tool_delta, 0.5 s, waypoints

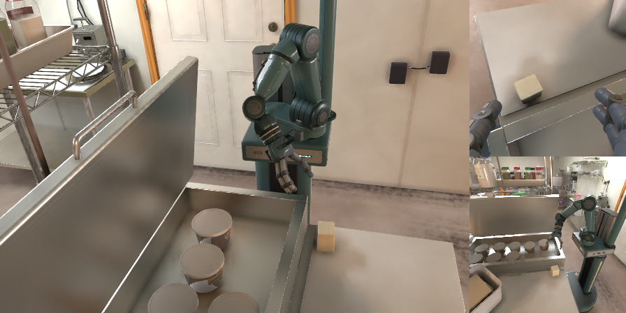R 126 653 921, 48 73 -48, -59 -14 -80, 90, tips 0 -53 122, 10 52 123, -10 52 123. Camera 1776, -4 52 85, 100 7 0

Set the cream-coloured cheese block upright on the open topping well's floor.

R464468614542470465501t500500500i500500500m500500500
